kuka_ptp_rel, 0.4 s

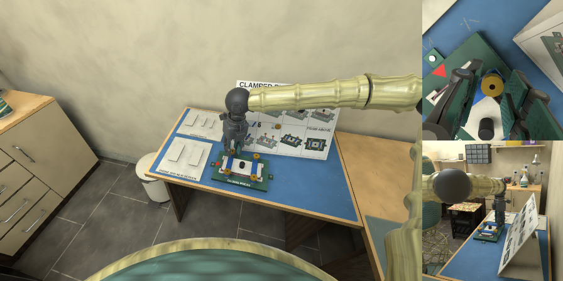R joints 104 41 71 119 -86 -77 58, 622 -89 66, 0 0 -100, 32 -95 0, 32. Torso joints 550. Base. Head 0 46. Camera 131 -1 620, 70 0 -72, 0 -100 0

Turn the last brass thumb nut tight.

PTP_REL {A1 0.85, A2 0.02, A3 0.25, A4 0.14, A5 0.94, A6 -0.37, A7 0.01}
GRIP(37.8)
